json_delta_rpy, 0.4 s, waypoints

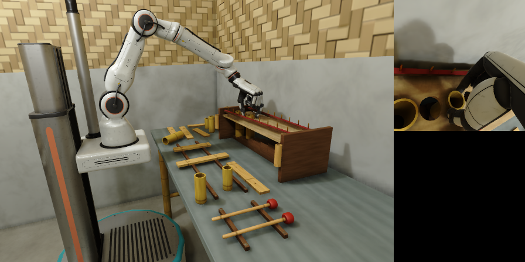R 716 -33 171, 1 1 -100, 77 -64 0, 23, tips 21 36 176, 21 97 178, 9 64 89, -15 61 79, -32 60 72. Base. Camera 111 -1031 434, 28 91 -29, 95 -31 -4

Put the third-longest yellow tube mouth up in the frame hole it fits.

{"arm": {"position": {"x": 0.0, "y": -0.1, "z": 0.2}, "grip": 0.20, "thumb": {"thumb_x": -0.1, "thumb_y": -3.2, "thumb_z": 0.2}, "index": {"index_x": -0.2, "index_y": 2.6, "index_z": 0.1}, "middle": {"middle_x": 0.0, "middle_y": 0.0, "middle_z": -0.1}, "ring": {"ring_x": -0.3, "ring_y": 0.4, "ring_z": -0.4}, "little": {"little_x": 0.6, "little_y": 0.0, "little_z": 0.2}}, "base": {"forward": 0.1, "left": -0.2, "turn_left": 0.0}}
